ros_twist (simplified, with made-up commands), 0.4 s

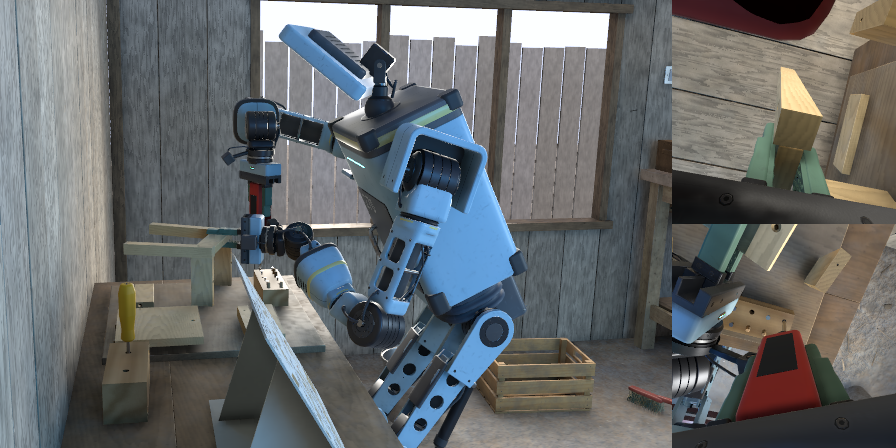R 374 -114 1013, 0 -1 -100, 49 -87 1, 42. L 495 -48 963, 96 -30 1, 1 0 -100, 15. Base. Camera 625 1868 1405, -21 -95 -21, -98 21 2

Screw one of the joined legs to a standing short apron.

right_twist: {linear: {x: 0.000, y: 0.000, z: 0.000}, angular: {x: 0.01, y: -0.01, z: 0.00}}
right_gripper: {position: 0.030}
left_twist: {linear: {x: 0.000, y: 0.000, z: 0.000}, angular: {x: 0.00, y: 0.00, z: 0.00}}
left_gripper: {position: 0.000}
cmd_vel: {linear: {x: 0.000, y: 0.000}, angular: {z: 0.000}}
